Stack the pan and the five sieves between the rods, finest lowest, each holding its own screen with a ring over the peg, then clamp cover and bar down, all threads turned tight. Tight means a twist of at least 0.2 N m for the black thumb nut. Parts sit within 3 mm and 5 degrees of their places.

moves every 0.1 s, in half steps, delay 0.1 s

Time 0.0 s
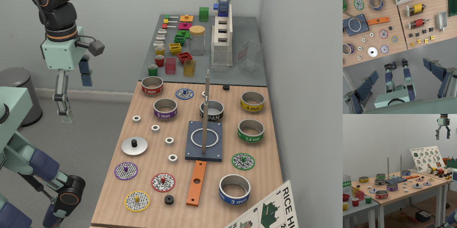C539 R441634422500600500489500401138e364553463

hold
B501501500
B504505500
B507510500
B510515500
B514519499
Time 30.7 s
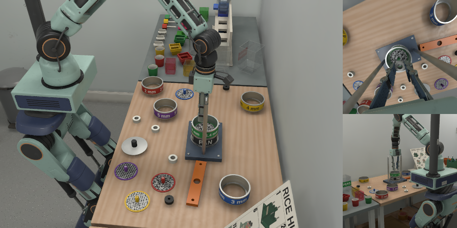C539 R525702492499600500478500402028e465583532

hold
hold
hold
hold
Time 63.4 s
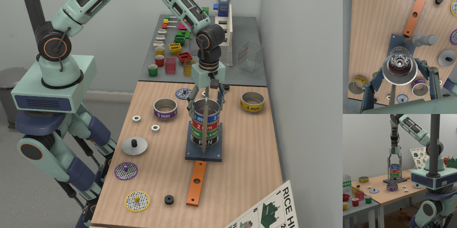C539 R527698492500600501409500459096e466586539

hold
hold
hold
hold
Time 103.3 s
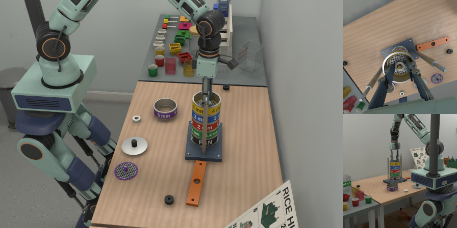C539 R527687491500600500476500403038e459577531

R500478500
R500454502
R493432507500498500500e470476508
R483430516500494500500e462472510
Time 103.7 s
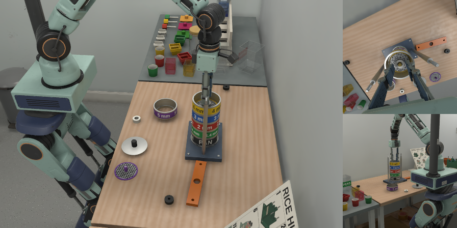C539 R527680492500600500476500403038e457575531

R465454531500488500500
R448488547500484500540
R439516557500480502540
R436536563500478502540
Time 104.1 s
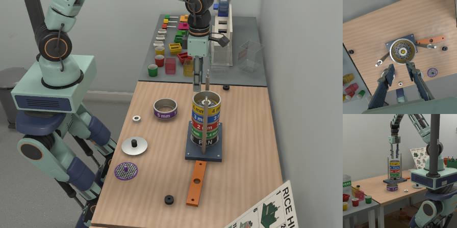C539 R518672500501600500486500401043e446567533

R437550565500478502540
R442554562500480500540
R450564559502478500540
R459570554502478502500
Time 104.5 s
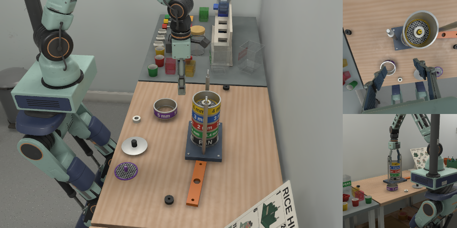C539 R505684514501600500502500400096e437562536

R465578555500480502500
R469580554500482500500e524520530
R472580550500482500500
R470580548500484500500
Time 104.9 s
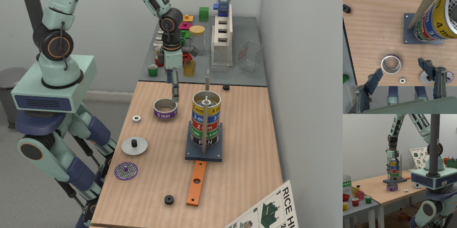C539 R497701525500600499518499402115e439565540

R471572542
R472562534502498500500
R480546525
R487532518
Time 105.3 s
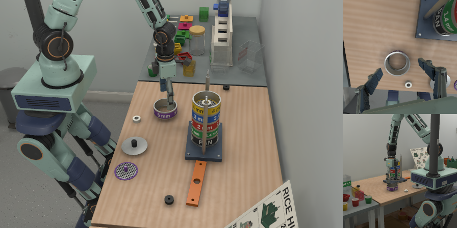C539 R491716534500600499523500403115e446571545

R492514511
R498502502
hold
hold
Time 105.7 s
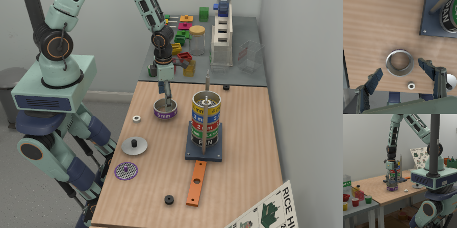C539 R490719536500600500523500403115e448572546

R500514500
R500526500
R502534500
R502536500500500498500
